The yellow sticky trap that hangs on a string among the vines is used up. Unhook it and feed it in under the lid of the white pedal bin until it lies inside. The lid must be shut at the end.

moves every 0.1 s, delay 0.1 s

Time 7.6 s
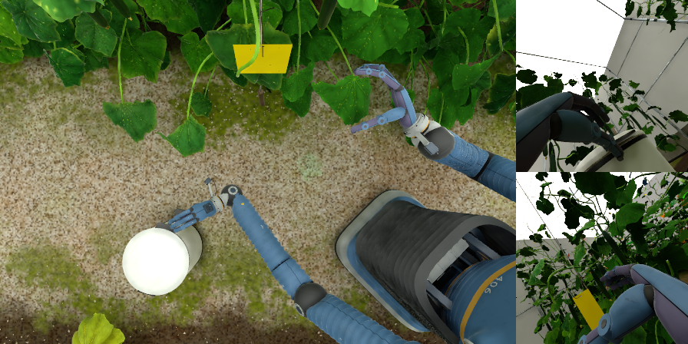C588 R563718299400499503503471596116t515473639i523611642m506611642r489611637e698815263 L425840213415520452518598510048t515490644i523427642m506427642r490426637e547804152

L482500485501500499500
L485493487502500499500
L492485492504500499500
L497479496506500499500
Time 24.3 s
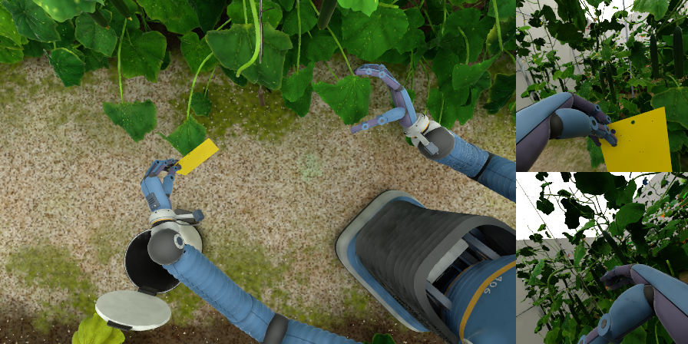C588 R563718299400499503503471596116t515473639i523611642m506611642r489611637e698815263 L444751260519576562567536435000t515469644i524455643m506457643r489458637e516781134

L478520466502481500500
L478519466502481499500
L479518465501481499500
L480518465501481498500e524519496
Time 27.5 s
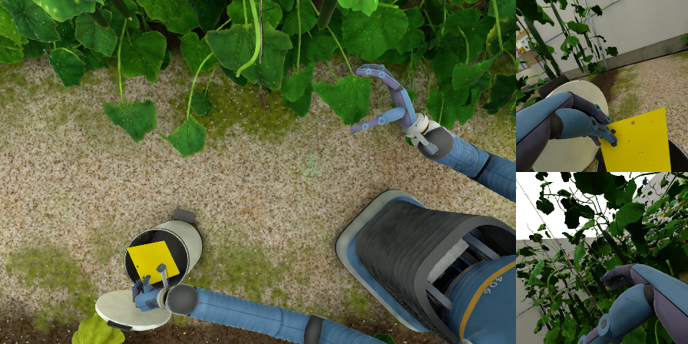C588 R563718299400499503503471596116t515473639i523611642m506611642r489611637e698816263 L408807169465590524581516556000t515469644i524455643m506456642r489457636e551808124

L497554501497498498500
L496554501497498498500e505503506
L496554500497497499500e503502506
L496554500497497499500e501501508
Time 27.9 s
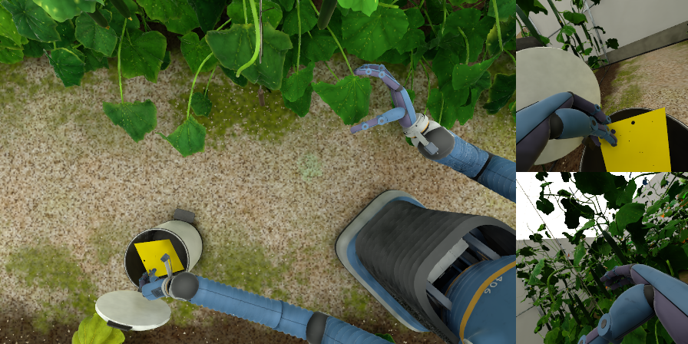C588 R563718299400499503503471596116t515473639i523611642m506611642r489611637e698816263 L406831169467592520580516557000t515469644i524455643m506456642r489457636e555810126

L496553501497498498500
L496546501497498499500
L497539500498498499500
L498530500498498499500
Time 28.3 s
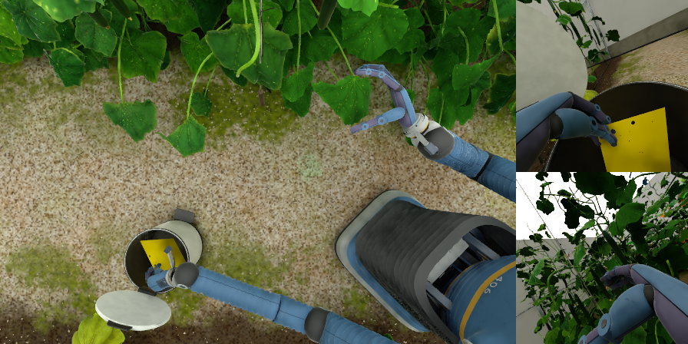C588 R563718299400499503503471596116t515473639i523611642m506611642r489611637e698816263 L404853169468594515579517559000t515469644i524455643m506456642r489457636e555810130

L498524500
L499520500499499500500
L499515500499499500500
L499507500
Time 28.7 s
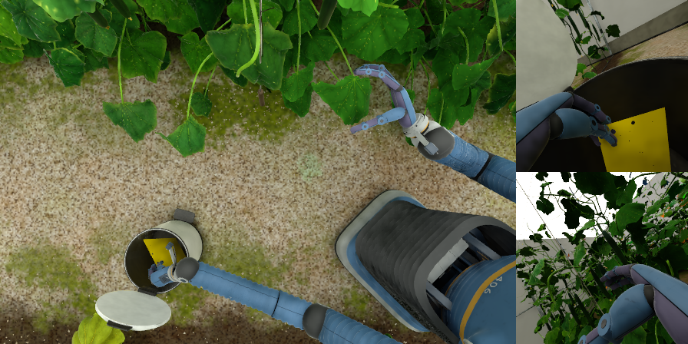C588 R563718299400499503503471596116t515473639i523611642m506611642r489611637e698816263 L403865169469594512578517561000t515469644i524455643m506456642r489457636e554810133

hold
hold
L501497500
Lt500489499i497509496m500502499r501502499
L501495500t500496500i499503499m500501500r500501500
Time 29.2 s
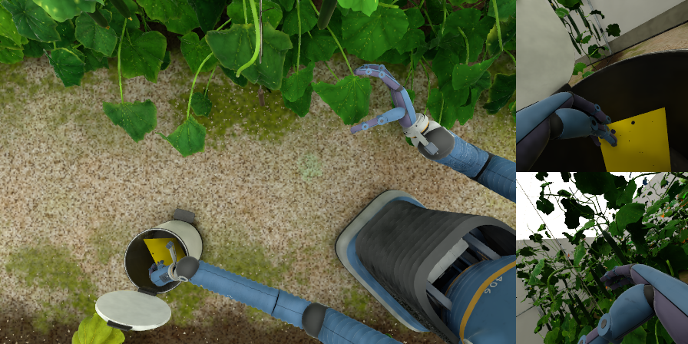C588 R563718299400499503503471596116t515473639i523611642m506611642r489611637e698816263 L403866169469594512577518561000t515469644i524455643m506456642r489457636e554809134

L501492500t500501500i500499500m500499500r500499500
L501487500501501500500
L502480500t499501500i500499499m500499499r500499500
L503466499501501501500m500499499r500499500e502501490
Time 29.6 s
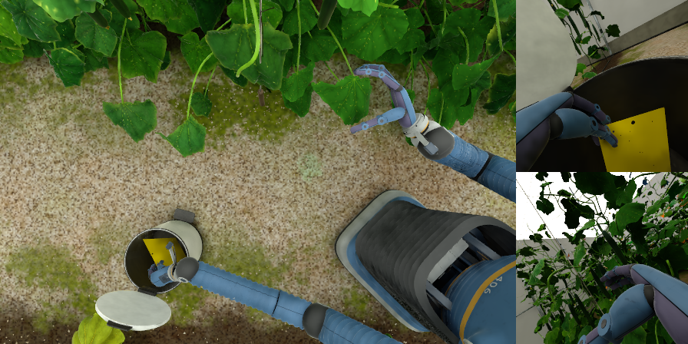C588 R563718299400499503503471596116t515473639i523611642m506611642r489611637e698816263 L403862169469594513578517560002t515471644i524453643m506455643r490456637e554810133

L504454500502502502500t500503500i500497499m500497500r500497500
L505446499503502502500t500507500i501492499m500492500r500491500
L506442499503502502500t500511500i499487500m500486500r500491499
L506440499503502502500t500512500i499487500m500486500r500490500e499498491
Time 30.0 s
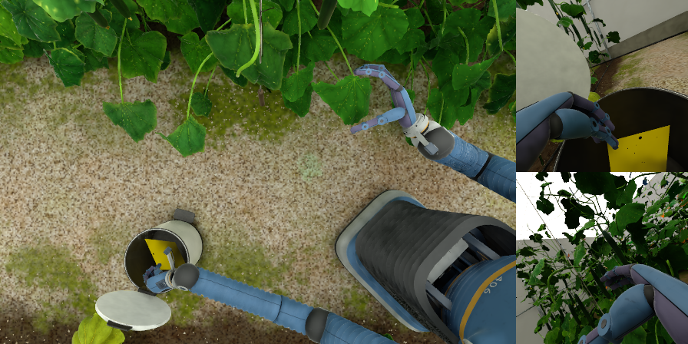C588 R563718299400499503503471596116t515473639i523611642m506611642r489611637e698816263 L405844169467593516579517559012t515475644i524447642m506449642r489450637e556810129

L506441500503501502500t500511499i499488500m500487500r500489501e496497495
L507441501501495502500t500511499i500490500m500489500r500488501e494497507
L509442502500488502500t500511499i500490500m500490500r500488501e493498520
L509441501499484502500t500507499r500489500e490496527
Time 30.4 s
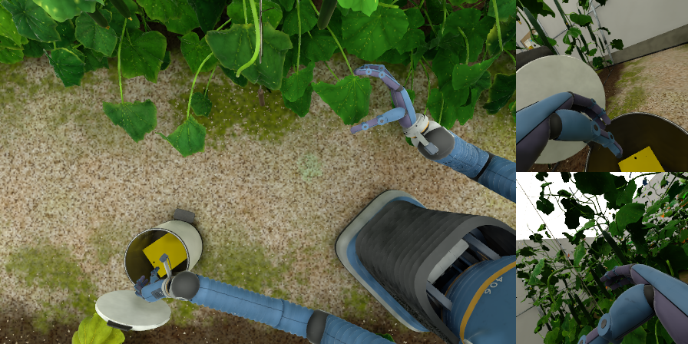C588 R563718299400499503503471596116t515473639i523611642m506611642r489611637e699815263 L407820169464592518576518562042t515488644i523432642m506432642r489435637e555810128

L509441498500482501500r500493500e486493529
L507441494501482500500t500499500m500499500e482490528
L506442490501483500500t500499500e479488526
L503442487502483499500t500498500e475485523
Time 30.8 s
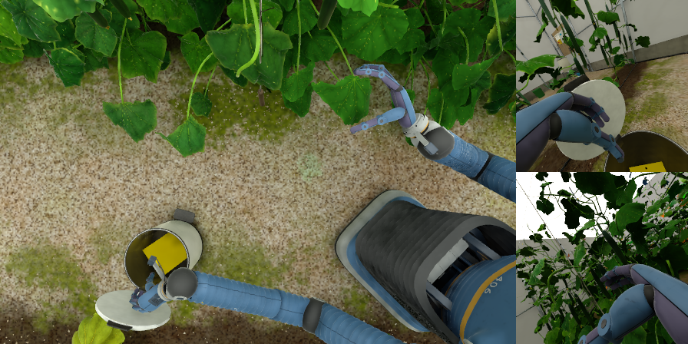C588 R563718299400499503503471596116t515473639i523611642m506611642r489611637e698816263 L410796167459591509558518579050t515492644i523427642m506427642r489427637e550807138

L501443483504484498500e472481521
L497443479505486497500e468477518
L494446475506487497500e465474515
L488454470507489495500
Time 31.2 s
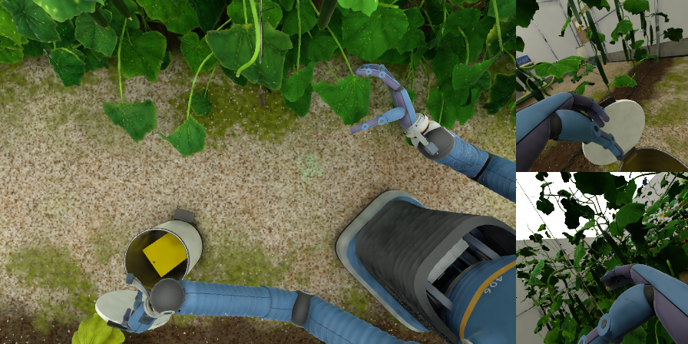C588 R563718299400499503503471596116t515473639i523611642m506611642r489611637e698815263 L410773159461592506540511591048t515490644i523427642m506427642r489427637e539800147

L484465467509491494500
L481489467510494494500
L481512469509497495500
L485520477507499496500
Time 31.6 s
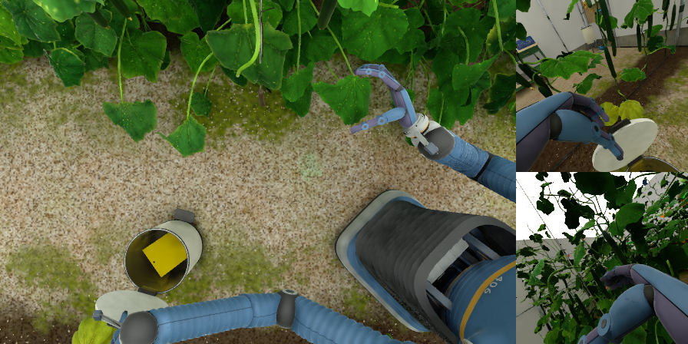C588 R563718299400499503503471596116t515473639i523611642m506611642r489611637e698816263 L403765146467593514530496595048t515490644i523427642m506427642r489427637e526789150

L490513485505500498500
L496504493
L500500498500500500500
L501498500
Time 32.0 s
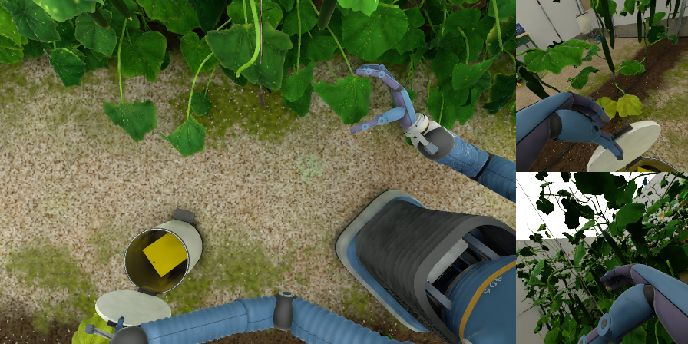C588 R563718299400499503503471596116t515473639i523611642m506611642r489611637e698816263 L399770141470593520529489595048t515490644i523427642m506427642r489426637e524788149

hold
hold
hold
L498508499
L496519500500500501500e506506496
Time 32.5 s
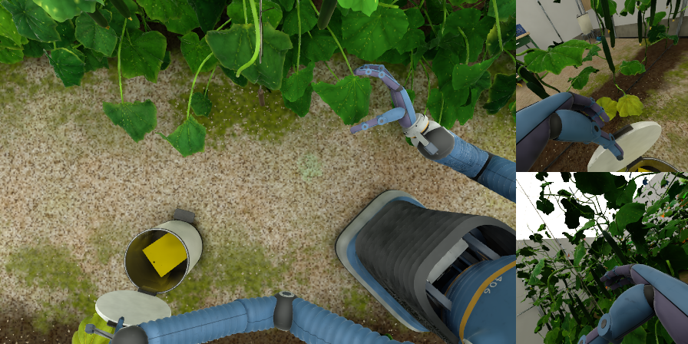C588 R563718299400499503503471596116t515473639i523611642m506611642r489611637e698816263 L399770141470593520529489595048t515490644i523427642m506427642r489426637e524788149

L499522512495500503500
L503516526490501506500
L509509538486501508500
L513504542484501510500
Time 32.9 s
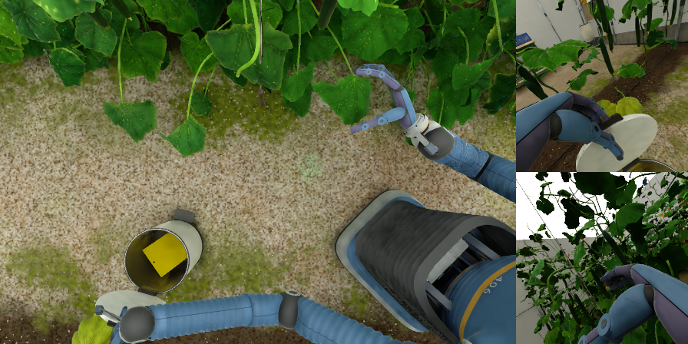C588 R563718299400499503503471596116t515473639i523611642m506611642r489611637e699816263 L399779148466593511530500595048t515490644i523427642m506427642r489426637e529792149

L515505545483502511500
L516509547483502511500e521515500
L516512546484503511500
L516515545484504510500
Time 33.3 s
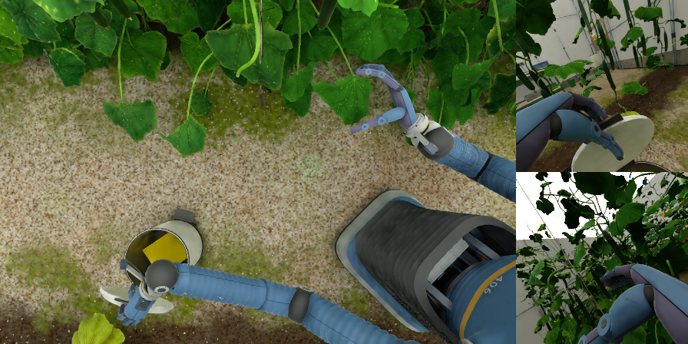C588 R563718299400499503503471596116t515473639i523611642m506611642r489611637e698816263 L404782165451587489530528591048t515490644i523427642m506426642r489426637e538799150

L515518543484504510500m500501500
L515521541483504510500
L514524539483505509500
L514527537483505509500e508506495
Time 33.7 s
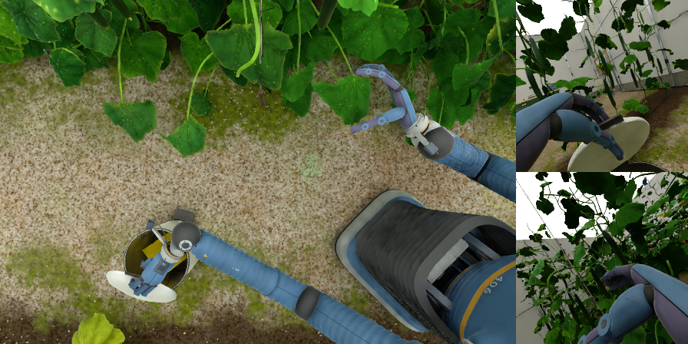C588 R563718299400499503503471596116t515473639i523611642m506611642r489611637e698816263 L409790182439574473529554579048t515490644i523427642m506427642r489426637e545804149

L513530535483505509500e506504494
L512532532483506508500
L511535529484506507500
L510538527483506507500
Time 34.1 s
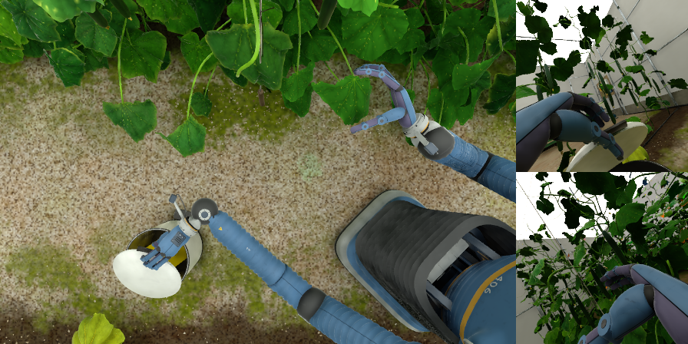C588 R563718299400499503503471596116t515473639i523611642m506611642r489611637e698816263 L414803196428557461527575561048t515490644i523427642m506427642r489426637e549806147

L509540524483506507500
L508542520483506506500
L507543515483506505500
L506540512484506504500
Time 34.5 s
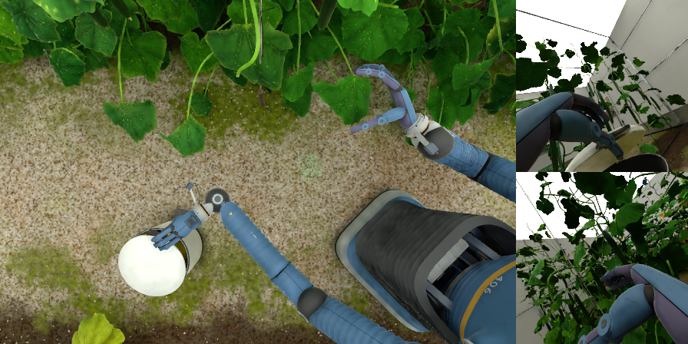C588 R563718299400499503503471596116t515473639i523611642m506611642r489611637e698816263 L417820205420539455523590537048t515490644i523427642m506427642r489426637e549806147

L505535508487505503500t499501500
L503529505489504503500
L502520503492503502500
L501513502494501501500
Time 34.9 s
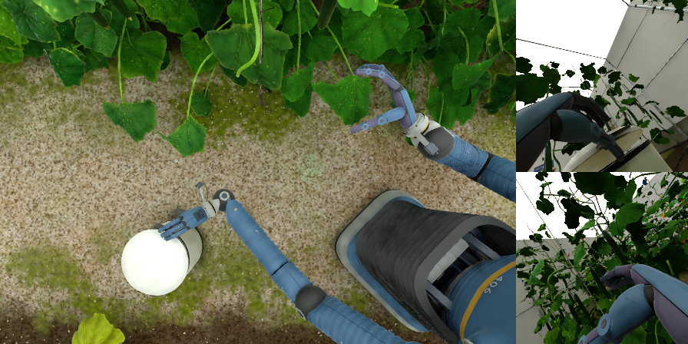C588 R563718299400499503503471596116t515473639i523611642m506611642r489611637e698816263 L418835208415526454520596518049t515491644i523427642m506427642r489426637e548805149

L501508501496500501500
L501506501497500501500t499499500
L501504500
L501501500t499498500
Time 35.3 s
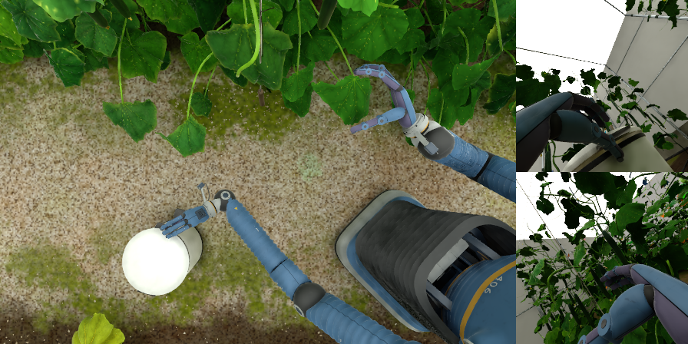C588 R563718299400499503503471596116t515473639i523611642m506611642r489611637e698816263 L419839209415522453518598512049t515492644i523427642m506427642r489426637e546804152

L500500500499500500500
L500501500t500498500
L501501500
L501501500499500500500
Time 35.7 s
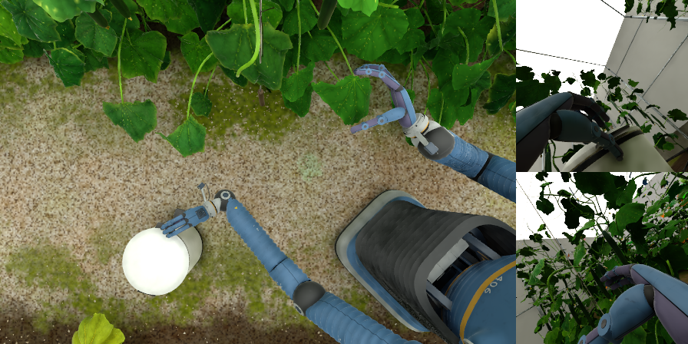C588 R563718299400499503503471596116t515473639i523611642m506611642r489611637e698816263 L418840209415521453518598511048t514490644i523427642m506427642r489426637e546803153

L501502500t500501500
L500503500
hold
L501499500
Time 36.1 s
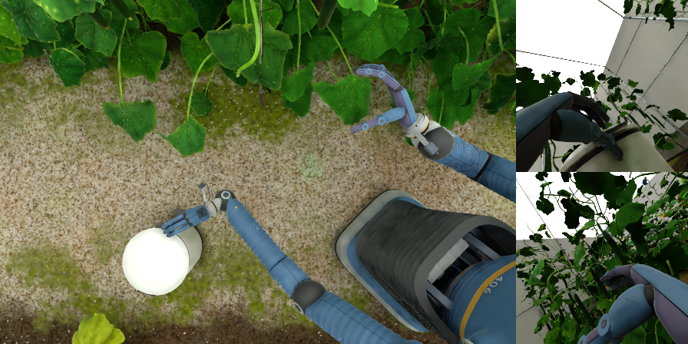C588 R563718299400499503503471596116t515473639i523611642m506611642r489611637e698816263 L418842209415521452518598510048t514490644i523427642m506427642r489426637e546803154

hold
hold
L508498505t500502500i500498501m500498500r500498500
L516497511t500506499i500495500m500494500r500494500
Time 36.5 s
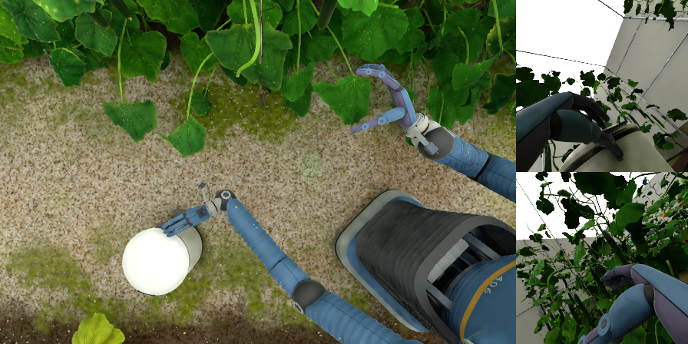C588 R563718299400499503503471596116t515473639i523611642m506611642r489611637e698816263 L419842209415521452518598510048t514490644i523427642m506427642r489426637e546803155

L522493517t501509499i500492500m500491500r500491500
L523485518t501510499i500490500m500490500r500490500
L517470513t500511498i500490500m500490500r500490500
L508457505t500511498i500489500m500489500r500490500
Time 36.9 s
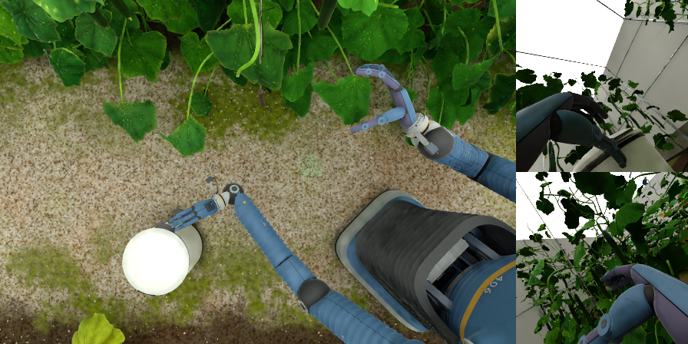C588 R563718299400499503503471596116t515473639i523611642m506611642r489611637e698816263 L428839216415521452519598510069t515501643i523416642m506417642r489416637e550805154

L501449500t500511501i500491500m500491500r500491500
L500448500
L500452499
L501458500t500501500
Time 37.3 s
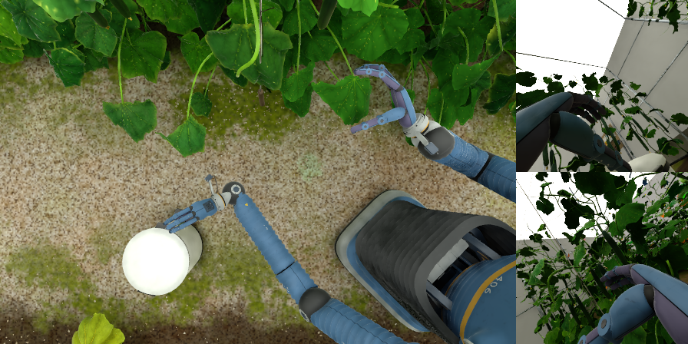C588 R564718299400499503503471596116t515473639i523611642m506611642r489611637e698816263 L428819217415522452519598510091t515512644i523406642m506406642r489405637e551807147

L501469500t500499500
L501479500
L500489499
hold
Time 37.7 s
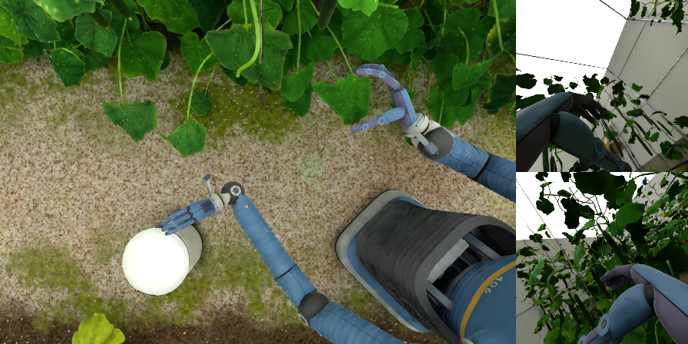C588 R563718299400499503503471596116t515473639i523611642m506611642r489611637e698816263 L428808217415521452519598510090t515511644i523406642m506406642r489405637e550807143

hold
L501498500
hold
hold
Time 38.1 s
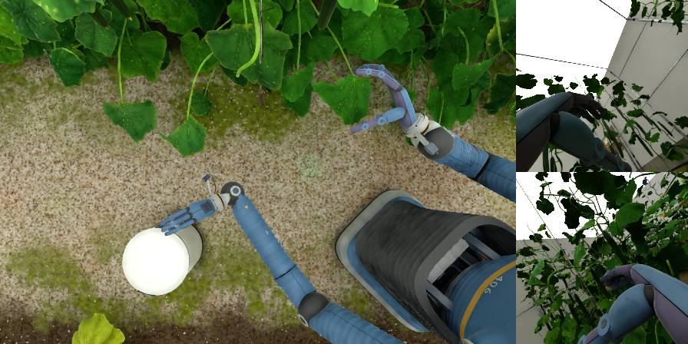C588 R563718299400499503503471596116t515473639i523611642m506611642r489611637e698816263 L428807216415521452518598510090t515511644i523406642m506406642r489405637e550807143

hold
hold
hold
hold
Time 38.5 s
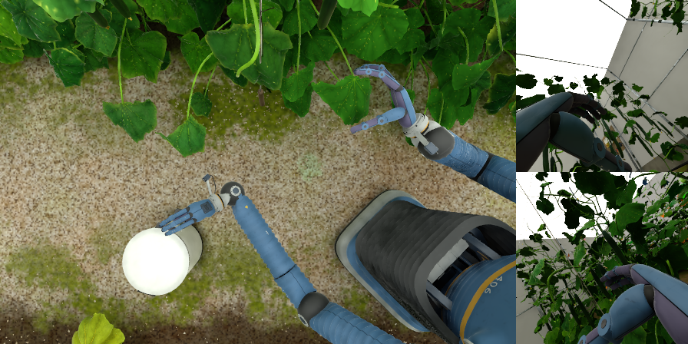C588 R563718299400499503503471596116t515473639i523611642m506611642r489611637e698816263 L428807216415521452518598510090t515511644i523406642m506406642r489405637e550807143

done
